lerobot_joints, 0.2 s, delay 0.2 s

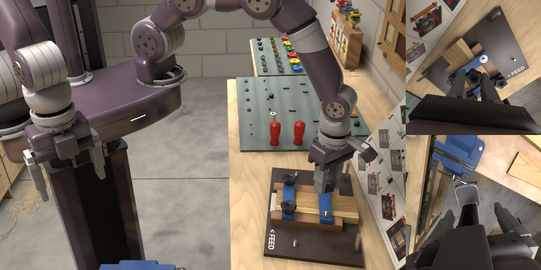R joints -11 -9 32 118 0 39 11, 322 -138 1162, 0 0 -100, 0 -100 0, 94. L joints 29 44 29 75 0 32 149, 448 406 972, -1 0 -100, -4 -100 0, 35. Torso joints 860. Base. Camera 957 -245 1630, -72 44 -54, 55 84 -4
{"right_j1.pos": -10.9, "right_j2.pos": -9.1, "right_j3.pos": 31.6, "right_j4.pos": 118.5, "right_j5.pos": -0.1, "right_j6.pos": 39.1, "right_j7.pos": 11.0, "right_grip.pos": 100, "left_j1.pos": 29.2, "left_j2.pos": 44.3, "left_j3.pos": 29.1, "left_j4.pos": 75.1, "left_j5.pos": -0.4, "left_j6.pos": 31.7, "left_j7.pos": 149.1, "left_grip.pos": 37, "t1.pos": 860.1, "forward.pos": 0.0, "left.pos": 0.0, "turn_left.pos": 0.0}

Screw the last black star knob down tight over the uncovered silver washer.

{"right_j1.pos": -10.9, "right_j2.pos": -9.3, "right_j3.pos": 31.6, "right_j4.pos": 118.6, "right_j5.pos": -0.1, "right_j6.pos": 39.1, "right_j7.pos": 10.9, "right_grip.pos": 100, "left_j1.pos": 24.9, "left_j2.pos": 49.6, "left_j3.pos": 27.4, "left_j4.pos": 70.0, "left_j5.pos": 0.4, "left_j6.pos": 32.8, "left_j7.pos": 163.9, "left_grip.pos": 26, "t1.pos": 860.1, "forward.pos": 0.0, "left.pos": 0.1, "turn_left.pos": 0.0}
